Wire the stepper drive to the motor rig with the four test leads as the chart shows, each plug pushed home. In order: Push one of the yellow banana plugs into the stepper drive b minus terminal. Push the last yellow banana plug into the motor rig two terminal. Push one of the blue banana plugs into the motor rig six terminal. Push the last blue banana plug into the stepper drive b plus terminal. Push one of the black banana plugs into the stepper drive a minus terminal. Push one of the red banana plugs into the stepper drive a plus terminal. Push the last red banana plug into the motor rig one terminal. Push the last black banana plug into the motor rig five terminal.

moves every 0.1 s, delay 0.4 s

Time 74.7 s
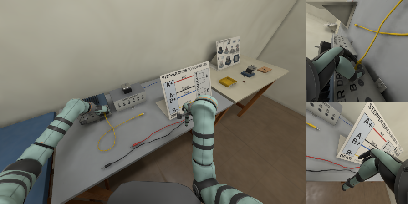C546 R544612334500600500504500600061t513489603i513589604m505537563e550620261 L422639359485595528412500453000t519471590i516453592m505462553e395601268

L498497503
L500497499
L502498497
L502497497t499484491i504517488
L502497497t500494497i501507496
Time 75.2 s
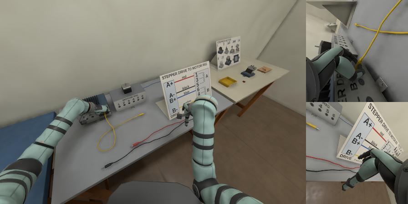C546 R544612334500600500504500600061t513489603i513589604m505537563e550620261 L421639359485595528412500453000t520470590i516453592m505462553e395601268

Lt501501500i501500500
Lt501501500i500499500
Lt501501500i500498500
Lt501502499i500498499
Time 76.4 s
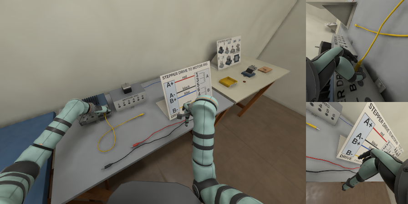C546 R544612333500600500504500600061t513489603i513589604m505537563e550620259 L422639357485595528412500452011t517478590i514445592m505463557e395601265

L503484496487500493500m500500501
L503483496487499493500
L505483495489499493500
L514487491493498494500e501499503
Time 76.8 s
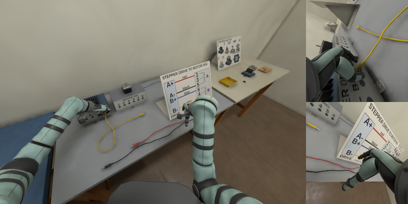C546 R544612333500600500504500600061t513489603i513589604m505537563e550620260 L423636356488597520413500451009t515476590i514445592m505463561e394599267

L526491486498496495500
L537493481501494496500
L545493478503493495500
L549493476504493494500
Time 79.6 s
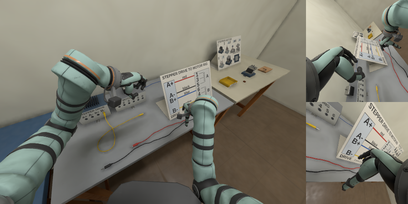C546 R544612333500600500504500600061t513489603i513589604m505537563e550620259 L490563324519596522438529427009t515476590i515445591m505463562e419584299

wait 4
L500499499 B500500503
B501500513
B502501527
L500499499 B503501540
B504501551
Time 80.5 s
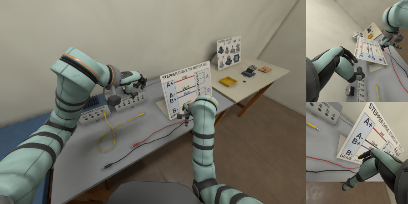C546 R544612333500600500504500600061t513489603i513589604m505537563e550620259 L490563324519596522438529427009t515476590i515445591m505463562e419583299

B504501561
B505501568
B505501571
B505502573
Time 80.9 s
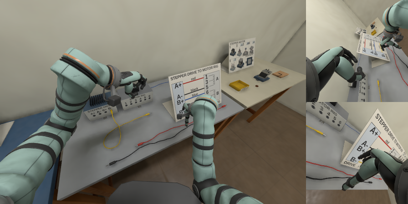C546 R544612333500600500504500600061t513489603i513589604m505537563e550620258 L490563324519596522438529427009t515476590i515445591m505463562e420583301

B505502570
B505501564
B504501557
B503501547
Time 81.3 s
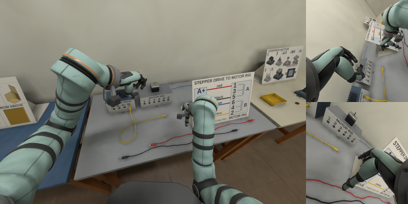C546 R544612333500600500504500600061t513489603i513589604m505537563e551620258 L490563324519596522438529427009t515476590i515445591m505463562e421583301

B502501534
B502501520
hold
hold
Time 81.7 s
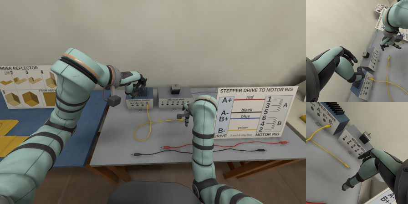C546 R544612333500600500504500600061t513489603i513589604m505537563e551620258 L490563324519596522438529427009t515476590i515445591m505463562e420583300

hold
hold
hold
hold
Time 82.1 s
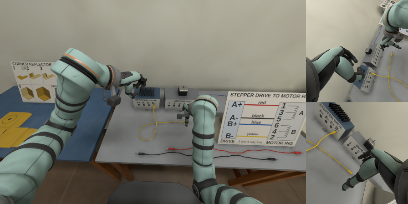C546 R544612333500600500504500600061t513489603i513589604m505537563e550620259 L490563324519596522438529427009t515476590i515445591m505463562e419583299

R503503502t500501500i500499500 L500509501t499501500i500499500
R508507505t500506501i500494501e520502502 L501520504t499502500i500498500
R512511508t500509499i500489497e532503502 L502531506
R514515511t500512494i500485489e539501502 L502540507t500502500i500498500
R516518513t500513488i500487487e545499502 L501544508
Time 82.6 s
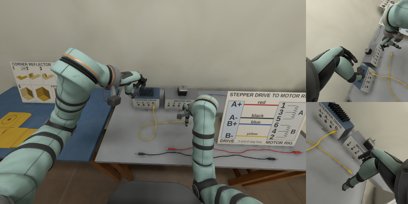C546 R544612333500600500504500600061t513489603i513589604m505537563e550620259 L490563324519596522438529427009t515476590i515445591m505463562e419583299

R518520514t500511488i500491490e548496502 L501545509t500502500
R519521515t501511492i501490496e539495500 L501546509501500500500
R519521515t501511496i501490499 L501546509
R518521514i500495500 L500547509
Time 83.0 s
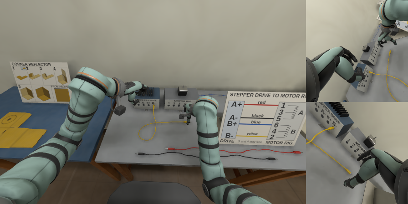C546 R548617337501600499504501600044t513499602i513575601m505537563e562621260 L490576327519596522438529427012t514478590i515443591m505463562e422598290

R515521512t500503499i500497500 L500546509
R510520508 L500543508501501500500
R505519504 L500539507e500510480
R501514501t500502500i500499500 L500530504
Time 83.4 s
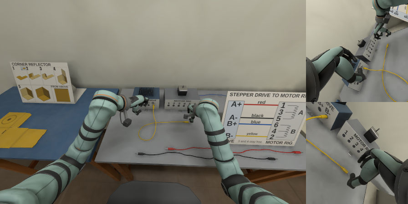C546 R556627344500600499504501600022t514514591i514562591m505537563e578619261 L490597332519596522438529427014t514479590i515442591m505463562e424613275

R500509499t500501500i500498499 L500520502
R500504498t500507499i501492497m500500498 L500509500
R500501499t500501500i500499500m501500500
Rt501505499i501496499m500500499
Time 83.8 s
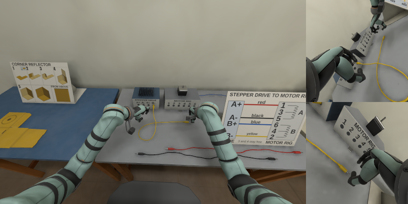C546 R561637348500600499504501600018t514517590i514559591m505537563e582618259 L490617336519596522437529428014t514479590i515442591m505463562e424619264

Rt500499501i499504502m500500501
hold
hold
Ri500501500
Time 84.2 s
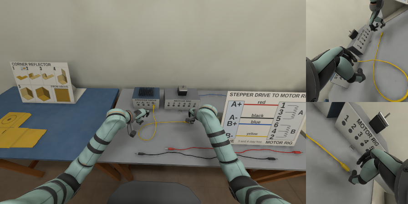C546 R561640348500600500504500600012t514521590i515555590m505537562e582619258 L490623337519596523437530428014t514479590i515442591m505463562e424620261

hold
R499497498 L499498499
R499496498
hold
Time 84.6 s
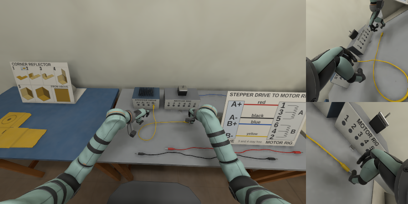C546 R561640348500600500504500600014t514521590i514558592m505537562e582619258 L490623337519596523437530428014t514479590i515442591m505463562e424620261

hold
hold
R493506500
R487513500501499500500
R487514500
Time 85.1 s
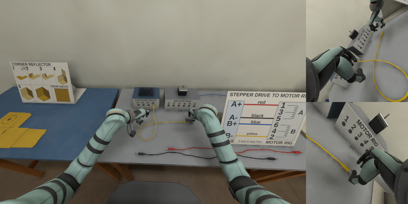C546 R561639348500600500504500600014t514521590i514558591m505537562e582619258 L490623337519596523437530428014t514479590i515442591m505463562e424620261

R490514499
R495513499
R499511499
R500505499
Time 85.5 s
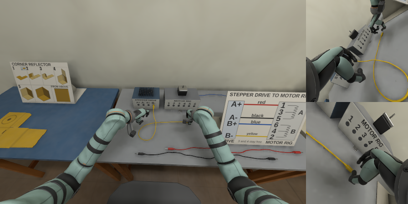C546 R558643348500600500503500600014t514521590i514558591m505537562e581619258 L490623337519596523437530428014t514479590i515442591m505463562e423620261

hold
R500499499
hold
hold
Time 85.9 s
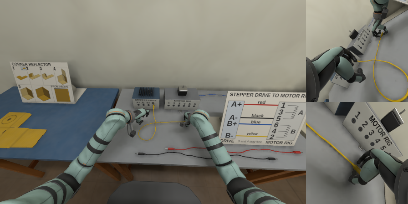C546 R556649348500600500503500600014t514521590i514558591m505537562e580620257 L490623337519596523437530428014t514479590i515442591m505463562e424620261

R500499499
R500500499
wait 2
Rt500503500i500498500
Rt501505500i501496500
hold
Ri500496501
Ri500496501
Rt500501500i500496500
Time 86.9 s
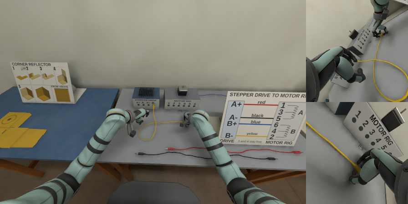C546 R556649348500600501503499600012t514522590i514557591m505537562e580620257 L490623337519596523437530428014t514479590i515442591m505463562e424620261

Rt500502500i501495500
Rt500503500i501495500
hold
Rt500500499i500499499
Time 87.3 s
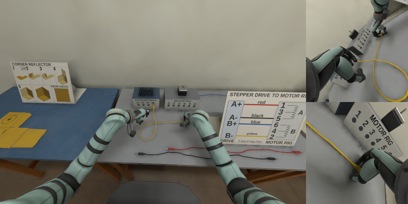C546 R556649348500600501503499600006t515526590i515552591m505537562e580620257 L490623337519596523437530428014t514479590i515442591m505463562e424620261

Rt500504497i500496497m500500498
Rt501507496i501493496m500500497 L500498500
hold
Rt501508497i501493497m500500497
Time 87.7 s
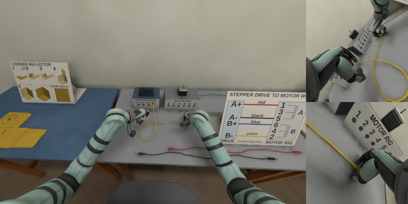C546 R556649348500600501503499600003t515527591i516549592m505537562e580620257 L490623337519596523437530428014t514479590i515442591m505463562e424620261

Ri501493497
Rt501509497m500500497
hold
R500497500
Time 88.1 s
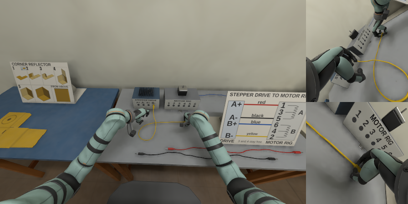C546 R556650348500600500503500600001t515528589i516547590m505537560e580620256 L490622337519596523437530428014t514479590i515442591m505463562e424620262

R500488500500499500500i502492496m500500498
R500479499500498500500
R500477499500494500500
R499480499500489500500m500501498
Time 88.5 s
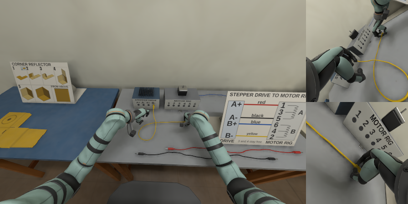C546 R556649348500600500503500600001t515529590i515548591m505537556e580620257 L490622337519596523437530428014t514479590i515442591m505463562e424620262

R500482499500485500500
R501484499500482500500
R499485500500481501500
R498486501500481501500
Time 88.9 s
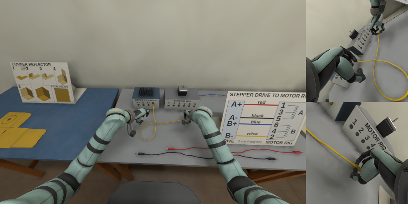C546 R556642348500600501496499600001t515529590i518548591m505537555e581619258 L490622337519596523437530428014t514479590i515442591m505463562e424620262

R497488502500481500500
R495490504500480500500
R492493506499480500500
R490495507499481500500
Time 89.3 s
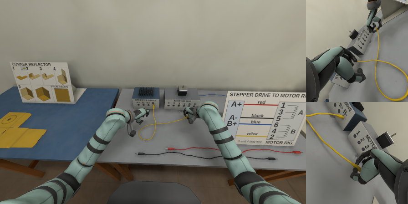C546 R555636348500600501469499595001t514529590i518547591m505538553e587616261 L490622337519596523437530428014t514479590i515442591m505463562e423620262

R489496508500481501500
R489496508500481501500
R489496508500481500500
R489496508500481500500
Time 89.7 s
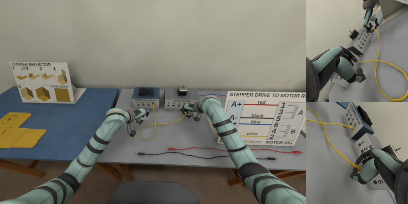C546 R553632351500600500442500582001t514529590i518547591m505538553e591611267 L490622337519596523437530428014t514479590i515442591m505463562e423620262

R489496509500481500500
R489497509500481500500
R488497508501481500500t503508496
R489496508501481500500
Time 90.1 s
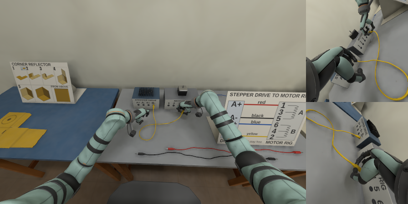C546 R548631355500600500421500561001t514529590i518547591m505538553e590606275 L490622337519596523437530428014t514479590i515442591m505463562e423620261

R489496508500481500500
R489496507500482500500
R490497507500484500500
R491500506500486500500
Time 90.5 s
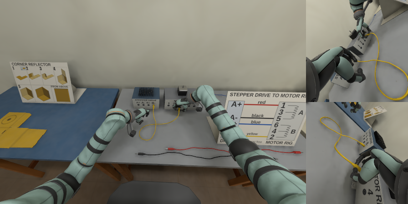C546 R543631359500600500406500535001t515529590i518547591m505538553e585600283 L490622337519596523437530428014t514479590i515442591m505463562e423620261

R495508504500491499500
R498516502501496499500
R500518501
R500515501
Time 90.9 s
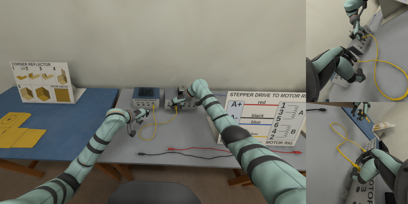C546 R539630363500600499400500509001t516529590i518547591m505538553e578592292 L490622337519596523437530428014t514479590i515442591m505463562e424620261

R500508500
R500502499
hold
hold
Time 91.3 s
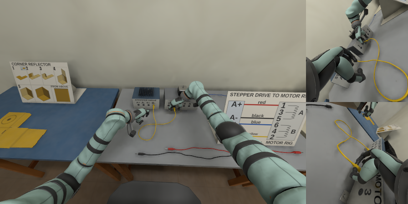C546 R538638364500600500400500503001t516529590i518547591m505538553e573588295 L490622337519596523437530428014t514479590i515442591m505463562e424620261

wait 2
R501497499
R502497500501501500500
R502497500
R502498500500501500500
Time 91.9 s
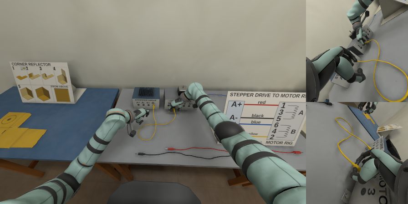C546 R538640365500600500400500503001t516529590i518547591m505538553e572588295 L490622337519596523437530428014t514479590i515442591m505463562e424620261

R501498502
R500498503
R499498502
R499498501
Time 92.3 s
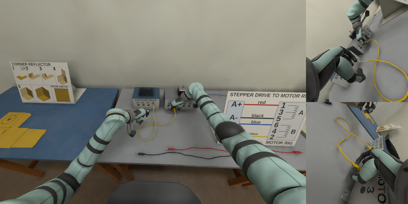C546 R538639365500600501400500504001t516529590i518547591m505538553e572588295 L490622337519596523437530428014t514479590i515442591m505463562e424620261

R500498500
R501498500
hold
hold
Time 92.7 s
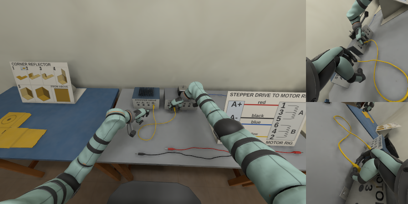C546 R538639367500600500400500505001t516529590i518547591m505538553e571586297 L490622337519596523437530428014t514479590i515442591m505463562e424620261

hold
R500498499502500500500t503514493i501486491
R499498500504500500500t503521488i502481485
R499499501507500500500t503521487i503481485
R500499501510500500500t503521487i504480485
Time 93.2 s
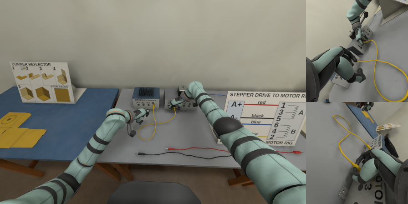C546 R539639367500600500400500505001t516529590i518548591m505538553e570585298 L490622337519596523437530428014t514479590i515442591m505463562e424620261

R501498503511500500500 L500499499
R502498505510500500500
R501498507510500500500
R501498508511500500500
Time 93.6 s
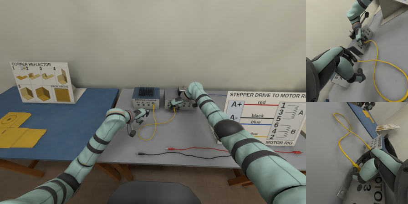C546 R538639368500600506400500505000t517530589i516547591m505538553e572588296 L490622337519595523437530428014t514479590i515442591m505463562e424620261

R502497508509500500500
R502497510507500500500
R501498510
R501498509t499520487
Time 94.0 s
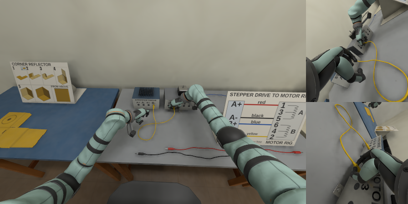C546 R538639371501598521400500504000t517530589i516548591m505538553e575593292 L490622337519596523437530428014t514479590i515442591m505463562e424620261

R501497510
R501497510
hold
hold
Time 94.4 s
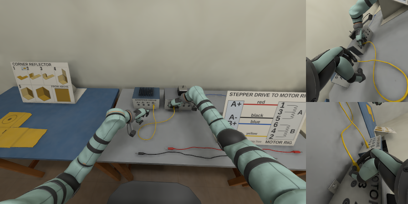C546 R538639374501595531400500503000t520530589i516548591m505538553e575594292 L490622337519595523437530428014t514479590i515442591m505463562e424620262

R501497502500501500500
R501497498
R500498496
R500498494t499515491i503483488
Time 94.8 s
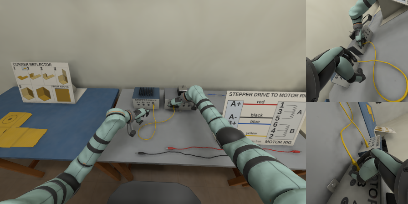C546 R538639375501595531400500503000t520531589i516548592m505538553e574593294 L490622337519595523437530428014t514479590i515442591m505463562e424620263

Rt500505498i501493497
Rt501499500i501500500
Rt502499500i500501500
Rt501499499i500501499
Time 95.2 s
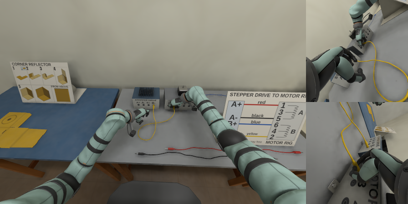C546 R538639373501595532400500503000t518531589i516548592m505538553e576595290 L490623337519596522437530428014t514479590i515442591m505463562e424620261

Rt501498499i499502499
Rt500496500i499505499m500500501
Rt498495501m500499505
Rt497497501m500500505
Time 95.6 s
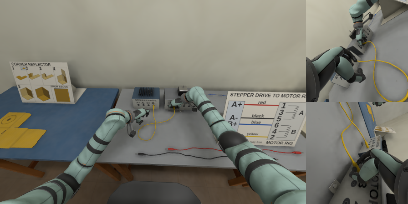C546 R538639372501595532400500504003t518528590i516550593m505538553e576596289 L490623336519596523437530428014t514479590i515442591m505463562e423620261

Rt497500501i500501500m500500505
R500496498m500500505
R500487495498500500500
R500477491495500500500t499500500
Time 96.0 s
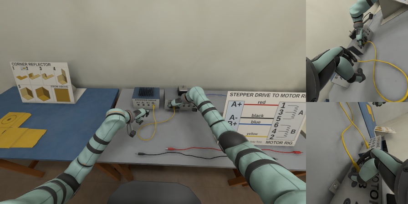C546 R538639372501595531400500504008t518525589i515554592m505537555e576596289 L490623337519596523437530428014t514479590i515442591m505463562e423620261

R500466491494501500500
R499457493495501500500
R500451495
R500448497
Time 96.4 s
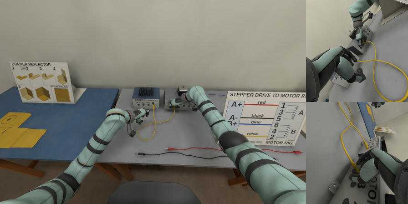C546 R538638372501595531400500504009t516524590i515555592m505537561e577596289 L490623337519596523437530428014t514479590i515442591m505463562e423620261

R500447499
R500446499
R500446499e501474513
R500446499
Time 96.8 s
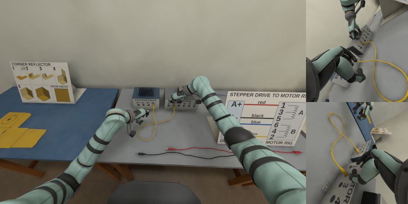C546 R538620368502597524400501505009t515524590i515555592m505537562e581591291 L490623337519596523437530428014t514479590i515442591m505463562e423620261

R499447499
R500447499
R500446499
R500446499
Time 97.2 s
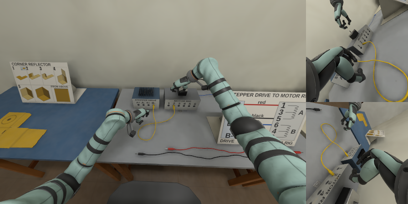C546 R538597368502597524400501505009t515524590i515555592m505537562e584581296 L490623337519596523437530428014t514479590i515442591m505463562e423620261

R500447498
R500448498
R500449499
R500453499
